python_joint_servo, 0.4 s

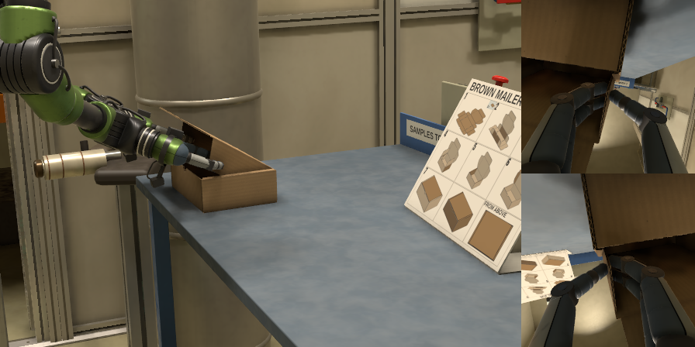R joints -51 -24 91 -72 -79 9, 402 -123 102, 91 13 -40, -10 99 9, 0, tips 0 -7 144, 12 8 146, -12 8 145. L joints -51 -24 91 -73 -75 8, 408 104 105, 90 -20 -39, 18 98 -9, 1, tips 0 9 144, 12 -8 145, -12 -8 145. Torso joints 784. Base. Camera -191 -1828 536, 37 90 -25, 92 -39 -4
right.servo_j([-0.897, -0.424, 1.586, -1.248, -1.376, 0.159])
right.gripper.move(0.000)
right.move_thumb(0.000, -0.007, 0.144)
right.move_index(0.012, 0.008, 0.146)
right.move_middle(-0.012, 0.008, 0.145)
left.servo_j([-0.889, -0.418, 1.585, -1.282, -1.301, 0.140])
left.gripper.move(0.001)
left.move_thumb(0.000, 0.009, 0.144)
left.move_index(0.012, -0.008, 0.145)
left.move_middle(-0.012, -0.008, 0.145)
torso.move(0.784)
base.move(0.000, 0.000, 0.000)

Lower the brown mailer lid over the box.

right.servo_j([-0.893, -0.425, 1.588, -1.247, -1.373, 0.152])
right.move_thumb(0.000, 0.003, 0.140)
right.move_index(0.012, -0.004, 0.140)
right.move_middle(-0.012, 0.002, 0.143)
left.servo_j([-0.883, -0.417, 1.586, -1.279, -1.296, 0.128])
left.gripper.move(0.011)
left.move_thumb(0.000, 0.014, 0.145)
left.move_index(0.012, -0.014, 0.146)
left.move_middle(-0.012, -0.014, 0.146)
